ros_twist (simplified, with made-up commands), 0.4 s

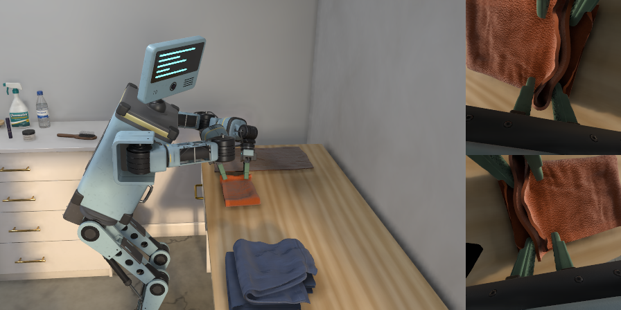R 408 85 862, 32 -39 -86, -1 -91 41, 25. L 508 89 859, -9 -47 -88, 0 88 -48, 26. Base. Camera 232 -1832 1772, 10 92 -38, 99 -10 1

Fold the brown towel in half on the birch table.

right_twist: {linear: {x: -0.002, y: 0.034, z: 0.015}, angular: {x: 0.13, y: -0.01, z: 0.00}}
right_gripper: {position: 0.030}
left_twist: {linear: {x: 0.000, y: 0.034, z: 0.018}, angular: {x: 0.09, y: -0.02, z: 0.00}}
left_gripper: {position: 0.030}
cmd_vel: {linear: {x: 0.000, y: 0.000}, angular: {z: 0.000}}
